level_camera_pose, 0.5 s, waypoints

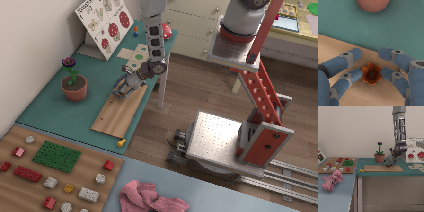R -123 895 849, -70 71 -4, -6 0 100, 24, tips 18 -21 146, 18 19 145, -18 23 146, -18 -22 146. Camera 938, 6 76 65, 100 -8 0
R469724462430571496494500600024t500500500i500500500m500500500r500500500

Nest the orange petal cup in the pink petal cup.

R469721462430571496494500600021t500501500i500498500m500495499r500504499
